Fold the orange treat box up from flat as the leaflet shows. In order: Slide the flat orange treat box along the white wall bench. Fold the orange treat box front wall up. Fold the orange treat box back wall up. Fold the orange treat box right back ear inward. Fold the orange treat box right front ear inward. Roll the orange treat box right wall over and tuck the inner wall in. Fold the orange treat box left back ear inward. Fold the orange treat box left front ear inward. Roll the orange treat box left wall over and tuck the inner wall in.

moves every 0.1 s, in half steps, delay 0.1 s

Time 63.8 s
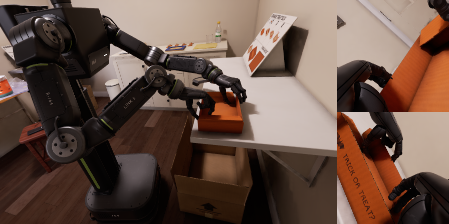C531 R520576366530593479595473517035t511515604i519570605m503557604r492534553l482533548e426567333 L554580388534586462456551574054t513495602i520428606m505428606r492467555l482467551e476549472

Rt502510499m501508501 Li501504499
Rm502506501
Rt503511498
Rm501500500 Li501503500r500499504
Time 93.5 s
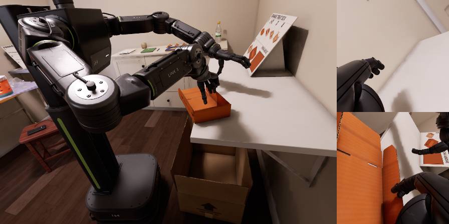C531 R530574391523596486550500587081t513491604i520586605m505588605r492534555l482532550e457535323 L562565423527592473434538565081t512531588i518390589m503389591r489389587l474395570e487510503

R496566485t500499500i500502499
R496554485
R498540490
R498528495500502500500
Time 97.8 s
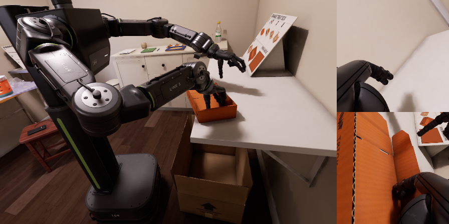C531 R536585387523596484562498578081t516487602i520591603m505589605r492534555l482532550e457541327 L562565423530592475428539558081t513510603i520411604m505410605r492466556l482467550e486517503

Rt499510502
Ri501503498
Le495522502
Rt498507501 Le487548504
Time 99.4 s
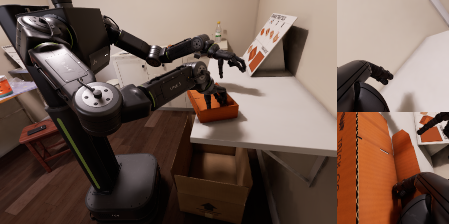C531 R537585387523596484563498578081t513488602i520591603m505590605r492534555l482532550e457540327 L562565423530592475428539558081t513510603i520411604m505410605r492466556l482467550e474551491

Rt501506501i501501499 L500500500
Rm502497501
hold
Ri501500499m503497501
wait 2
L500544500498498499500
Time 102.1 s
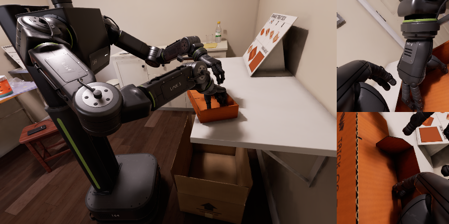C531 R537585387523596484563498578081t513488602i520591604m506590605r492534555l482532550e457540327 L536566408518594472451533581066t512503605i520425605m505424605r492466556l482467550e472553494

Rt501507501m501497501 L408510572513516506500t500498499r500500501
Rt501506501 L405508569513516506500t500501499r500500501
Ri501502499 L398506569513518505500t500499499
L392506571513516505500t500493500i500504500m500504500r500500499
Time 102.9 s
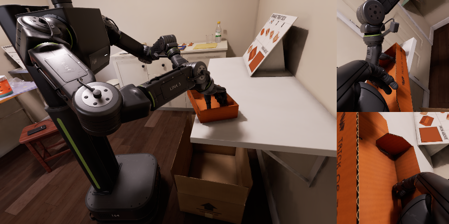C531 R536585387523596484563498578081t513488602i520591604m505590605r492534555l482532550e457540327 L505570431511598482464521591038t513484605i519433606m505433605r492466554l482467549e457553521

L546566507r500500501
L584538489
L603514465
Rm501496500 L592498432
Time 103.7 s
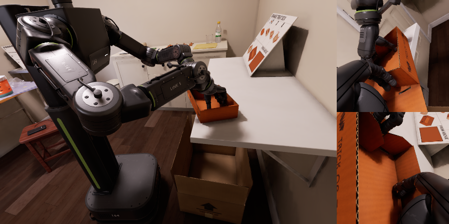C531 R537585387523596484563498578081t513488602i520591603m505590605r492534555l482532550e457540327 L520580422509598483465519592057t513495605i520426605m505426605r492466555l482467550e465555507

L472496463
Rt501507502 L491480487499500497500i501500500
Rm501496502 L508460502500502496500
L520444523500502491500
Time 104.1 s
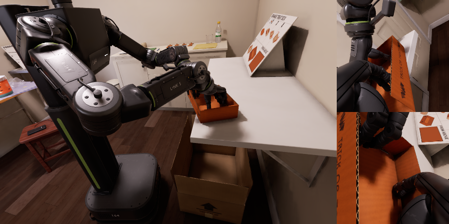C531 R536585387523596484563498578081t513488602i520591603m505590605r492534555l482532550e457540327 L516579414510598483465519592057t513495605i520426605m505426605r492466555l482467550e465557503

L521440547498500486500
L514452583496498480500
L504470612496496478500t500498500i500502500m500503500
Rt502507501i501501499 L495492625492496480500t500496500i499504500m500505500
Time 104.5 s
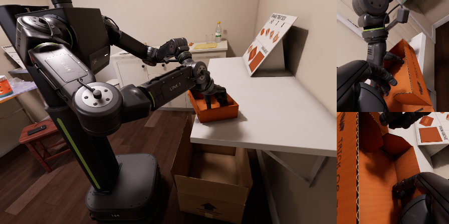C531 R536585387523596484563498578081t513488602i520591604m505589606r492534555l482532550e457540327 L519571420517597482467523592057t513496605i520426605m505426605r492466555l482467550e466554508

Ri501501499 L493510624489498486500i499504500m500505500
Rt502506501i501501499 L492534617487498491500t500496500i500505500m500505500
L494558609487500494500t500496500i500504500
Ri501502499 L496584601486500493500
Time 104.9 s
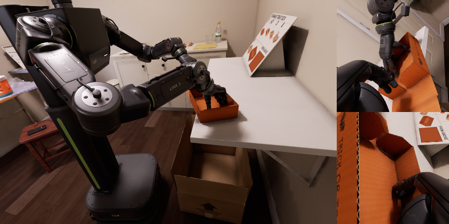C531 R536585387523596484563498578081t513488602i520591604m505590606r492534555l482532550e457540327 L519571439526594477468531590049t513492605i520430605m505431605r492466555l482467550e455551525

L497598590487500494500t500496500i500502500m500502500
Rm500496500 L499578564489498495500t501485498i499508499m500508499r500500498l500499498
L500548536t500498500i500502500m500501500r499500500l500499500
Lt500502500i500499500m500499500r500500501
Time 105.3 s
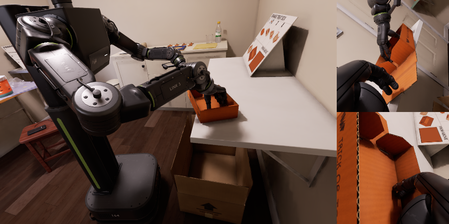C531 R536585387523596484563498578081t513488602i520591604m505590605r492534555l482532550e457540327 L518584454529591470469539587038t513486605i520435605m505435605r492466555l482467550e443551534

Rt502507502 Lr500500501l500500501
Rm501496501
hold
hold
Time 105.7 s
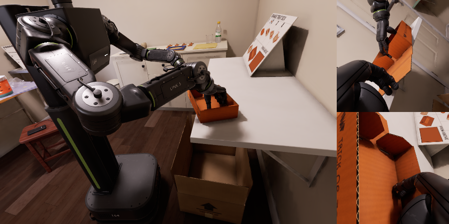C531 R536585387523596484563498578081t512488602i520591604m505589605r492534555l482532550e457540327 L518586456530590469469540586041t513488605i520434605m505434605r492466556l482467550e442551534

Rt503507501i502502498m501497501
L499502497
L498534499492500498500
Ri501502498 L496580500483500494500
Rt503507502 L496606494475500492500
L498606486471498490500
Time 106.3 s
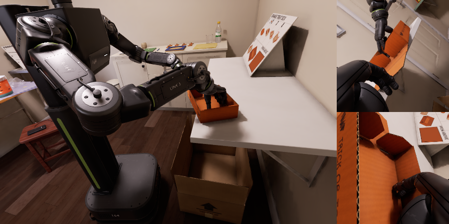C531 R536585387523596484563498578081t513488602i520591604m505590605r492534555l482532550e457540327 L518593455531588464470545584041t513488605i520434605m505434605r492466556l482467550e440553533

L501574471474498489500
Ri501502498 L503534454479498492500
L506484443487500494500
L511440434495502497500
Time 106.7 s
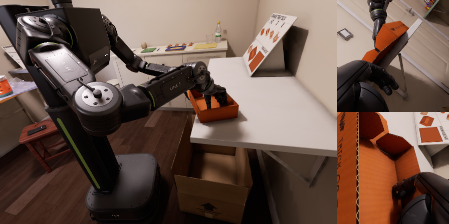C531 R536585387523596484563498578081t513488602i520591604m505589605r492534555l482532550e457540327 L518603450535581453472557577041t513488605i520434605m505434605r492466556l482467550e435565523

Rt503507501 L515408429496506498500
L517392426496508498500e563466507
L524392422494512499500e569470492
L527398420490516497500m500499500e571478475
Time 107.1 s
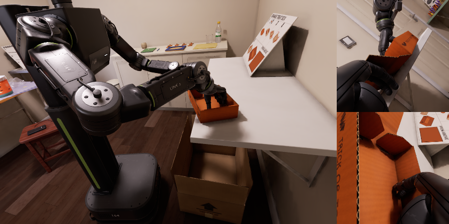C531 R536585387523596484563498578081t513488602i520591604m505590605r492534555l482532550e457540327 L520590439535579450475560576041t513488605i520434605m505434605r492466556l482467550e441563522

Ri501502498 L532408420488516496500e567488460
L531418421488516496500
L528438422490514497500
Rm501496502 L524464422494512499500t500499500i500501500m500500501
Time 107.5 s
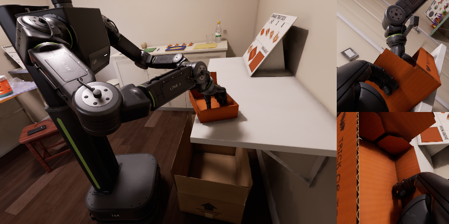C531 R536585387523596484563498578081t513488602i520591603m505590605r492534555l482532550e457540327 L525575427531576442482564575041t513488605i520434605m505434605r492466556l482467550e452560517

L518488433503510499500t500495500i500505500m500504500
L514504446513508500500i501503501m500505500
Rt504507502 L509514460526506502500t500495500i501502501m500505500
L505522471536502505500t500496500i501503501m500505500
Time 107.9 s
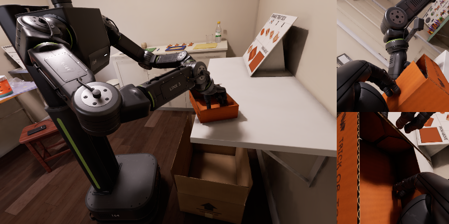C531 R536585387523596484563498578081t513488602i520591603m505590606r492534555l482532550e457540327 L527573417528577442487563577032t513484605i520441605m505437605r492466556l482467550e459559510

L503522481542500506500t499496500i500505500m500505500
Rm501496501 L503520490544500506500t499495500i499500500m500505500
Rm501497500 L503516495544500506500t499500500i500499500m500505500
L502516496544500506500t500501500m500505500
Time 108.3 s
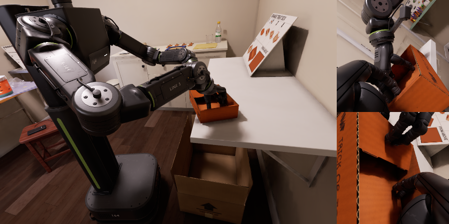C531 R536585387523596484562498578081t513488602i520591604m505589606r492534555l482532550e457540327 L528576414525588460486544589024t512480605i520444605m505443605r492466556l482467550e466554508

L504516497543500508500t501497500i500502500m500501500
L503516499541500507500t501491498i500505499m500503499r500500499l501500499
L502514501538500505500t501490498r500500498
L501512503533498505500i500505499m500504499l500500498
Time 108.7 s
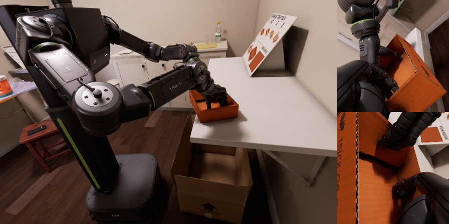C531 R537585387523596484563498578081t513488602i520591603m505590605r492534555l482532550e457540327 L528579415522596481485523596018t513476604i520445605m505446605r492466555l482467550e472549504

L501510503527498505500t501495499m500504499
L501508503525500504500t501495499i499504499m500504499r500499499l500500499
L502506505519502503500t501494499i499504499m500504499r500499499
L504506506512504499500t501494498i499505498m500506498
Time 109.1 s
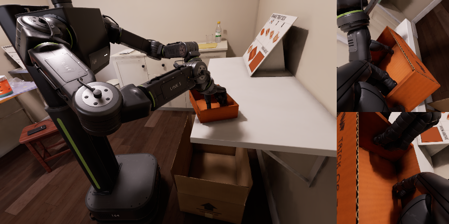C531 R536585387523596484563498578081t513488602i520591603m505590605r492534555l482532550e457540327 L528580416520598496484508598012t513472603i520447605m505447604r492466553l482467548e475545501

Rt503506501 L504506509505506498500t501493498i499506498r500500499l500500499
Rm501496501 L504506509504506497500t500493498i499507498m499507497
Ri501501499 Lt500492498i499508498m499508497r500500499
Ri501501499 L505502507t500492497i499509498
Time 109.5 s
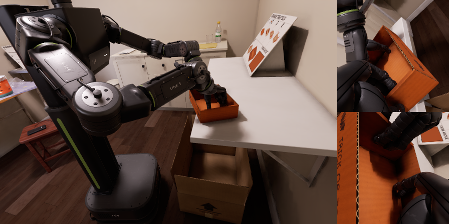C531 R536585387523596484563499578081t513489602i520592603m505591605r492534555l482532550e457540327 L528580416521598499487504599010t513470603i520447605m505447604r492466552l482467547e476544500

Rt503505501m501495501 L504500506t500491497m500509497r500500499
Ri501501499 L504498506t500490497i499510497l500500499
Rt503504501i501501499 L504496506t500489496i498511496m500510496
Rm501495501 Lt500488496m499511496
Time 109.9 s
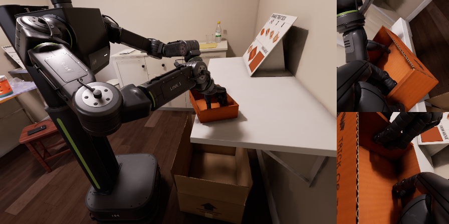C531 R536585387523596484563498578081t513489602i520591603m506590605r492534555l482532550e457540327 L528579416521598499488504599010t513470603i520447605m505447605r492466552l482467547e477544500

Lt500487495i498512496m499512495r500499499
Ri500501499 Lt500486494
Li498513495m499513494
Lt501484493i498514495l501499499
Rt503505501 Lr500500499
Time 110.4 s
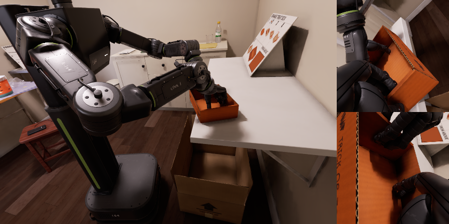C531 R537585387523596484563498578081t513489602i520591604m506590605r492534555l482532550e457540327 L528579416521598499488504599009t513469603i520447605m505447605r492465551l482467546e477544501

Rm500495501 Lt501483492i498515494m499514493
Lt501482492
Lt501481491i497516494m500515493
Ri501501499 L503496504t501480490m500515492
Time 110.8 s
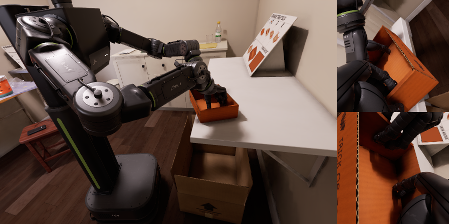C531 R537585387523596484563498578081t513489602i520591604m505590605r492534555l482532550e457540327 L528579416521598499488504599008t513469603i520448605m504448605r492465550l482466545e477544501

Ri501501499 L503494504t502479489i497516493m500516492l500500499
Ri501501499
Ri501501499 L503492504t502477488i497517492m499517491r500500499
Ri501501499 L503490504
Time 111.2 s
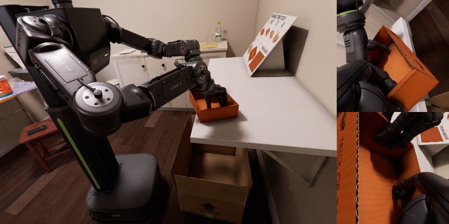C531 R537585387523596484563498578081t513489602i520591604m505590605r492534555l482532550e457540327 L528579416521598499488503599006t514468602i520449604m506449604r492465550l482466544e477544501

Ri501501499 Lt502474487i498517493m498517492
Ri501501499 Lt503475487
Ri501501499 Lt503474486i498515494m499516492
Ri501501499 Lt503472483i494515493m499517490r499499499
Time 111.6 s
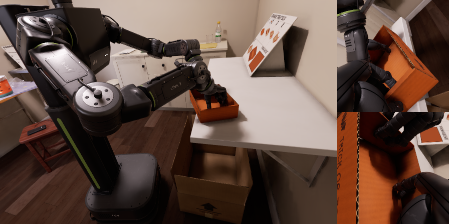C531 R537585387523596484563498578081t513489602i520591604m505589605r492534555l482532550e457540327 L528579417521598499488503599001t514466602i523454603m504453604r492465549l482466544e477543501

Ri501501499 L499492502t503470482l500499499
Ri501501499
Ri501501499m501496502 Lt503469480i494517491m498517489
L500500500t503471482i495516492m498516490r500500499
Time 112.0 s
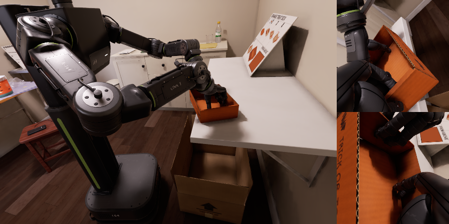C531 R537585387523596484563498578081t513489602i520591604m505589605r492534555l482532550e457540327 L528579417521598499488503599000t513466603i522454604m506453604r491464548l482465543e477543501

L500518500t502477488i496513494m498513493
Ri501502499 L502534501t502483492i499510496m499510495l500500499
L502542501t502486494i501508497m500508496
Rm502496500 L502546501t502489496i499506498m501507497
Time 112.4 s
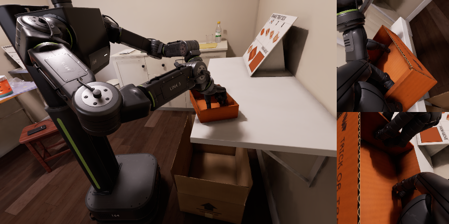C531 R536585387523596484563498578081t513489602i520590604m504590606r492534555l482532550e457540327 L528580417522598499488504599001t511467602i520454604m504453604r491464547l482465543e476544501

L504544502t503489496i499505499m501505498
Lt504490497i499504499
Ri501503498 Lt503490497m500504499
L503530504t503491497i499503499m500503499
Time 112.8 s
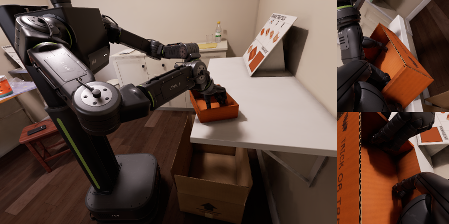C531 R536585387523596484563498578081t512490602i520590604m505589605r492534555l482532550e457540327 L528582416522597499488504599002t511468603i520454604m505453603r491464546l481465542e476545500

Rm502497500 Lr500500501
R502520496502498501500 Lt503491497
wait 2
Li499502499
Ri502502499
R499518497m501498501 Lt503489497i499503499m500504499
R492504498502486501500 L501522503t504477489i498510495m499510495r500501502l501501501
R481484497502470501500 L501514503t507465477i497517491m499516490
R479452498504468500500t504502500 L501506503t508463474i497518490m499517489l500500501
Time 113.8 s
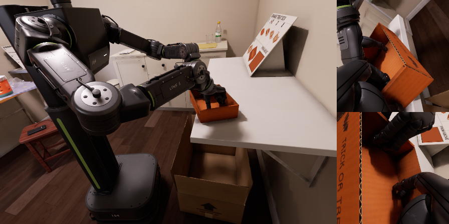C531 R536585387523596483562499578081t512490602i520591603m506589605r492534555l482532550e457540327 L528582416523597499488504599002t511468603i519454604m505453603r491463546l481465542e476545500

R480418499506476501500 L503498504t508463474i497518490m499518489r500500501
R486396497513490502500t498498501i499500500m499502500 L517494502498506504500
R487392495521502504500t497497500i499499500m499502499 L537494498498512504500
R486402484528510503500t497497500e481464466 L554496496499518502500
